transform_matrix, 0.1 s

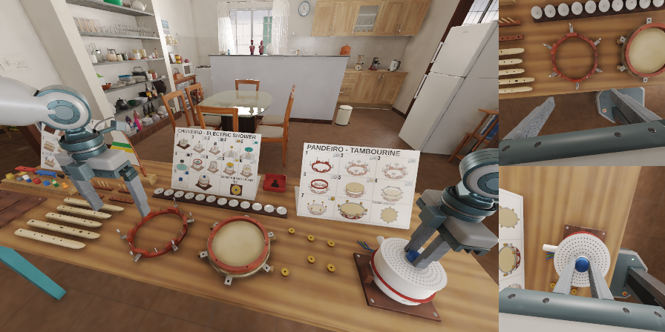R 454 -364 148, 0 0 -100, -100 4 -1, 29. L 419 397 237, 0 0 -100, 0 -100 0, 128. Base. Camera 141 13 587, 82 13 -55, 15 -99 0
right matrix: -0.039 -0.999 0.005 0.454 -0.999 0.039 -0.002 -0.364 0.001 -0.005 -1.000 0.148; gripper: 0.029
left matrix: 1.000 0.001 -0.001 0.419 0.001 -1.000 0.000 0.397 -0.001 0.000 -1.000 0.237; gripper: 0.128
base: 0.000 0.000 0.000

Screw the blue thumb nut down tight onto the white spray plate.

right matrix: -0.548 -0.836 0.002 0.454 -0.836 0.548 -0.004 -0.363 0.002 -0.004 -1.000 0.148; gripper: 0.000
left matrix: 1.000 0.001 -0.001 0.419 0.001 -1.000 -0.001 0.397 -0.001 0.001 -1.000 0.237
